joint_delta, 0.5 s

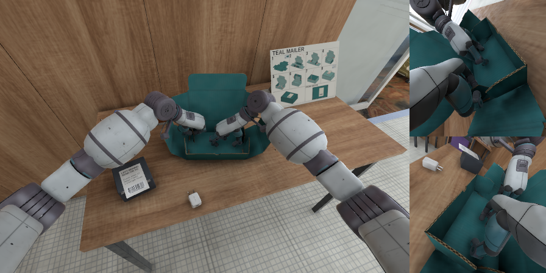R joints 64 26 -43 82 76 -79 -60, 725 -66 812, 2 0 -100, -5 100 0, 37, tips 22 18 142, 23 97 143, 9 54 93. L joints 61 32 -45 96 56 -62 -42, 763 81 842, 34 10 -93, -24 97 2, 0, tips 25 -45 133, 28 -64 135, 9 -55 79. Torso joints 486. Base. Head 2 48. Camera 185 3 1450, 68 3 -74, 4 -100 0

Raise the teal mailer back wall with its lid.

R499502503503503500497496t501505501i500501502m500500500 L498496497487504507488500t502484491i503515490m500499500 T498 B500500500
